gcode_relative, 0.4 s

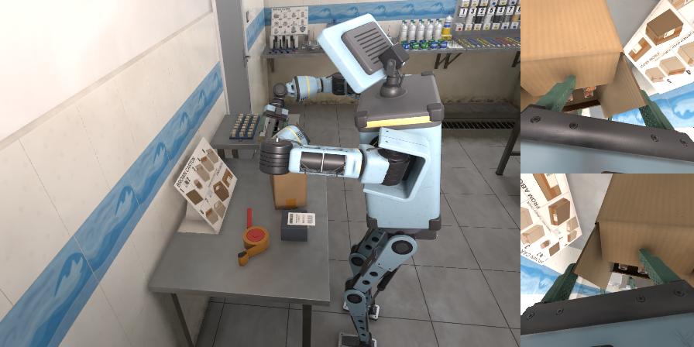R 534 -251 290, 0 69 -72, -83 -40 -39, 97. L 446 -47 282, 54 -47 -70, 84 38 39, 96. Base. Camera 75 1152 1044, 30 -77 -56, -95 -32 -7

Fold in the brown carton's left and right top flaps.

T1 G91 G1 X-4.2 Y-0.1 Z-7.6 A4.6 B-8.0 C-2.1 S91.4
T2 G91 G1 X-3.0 Y-3.2 Z-7.3 A3.0 B-8.7 C1.5 S91.5
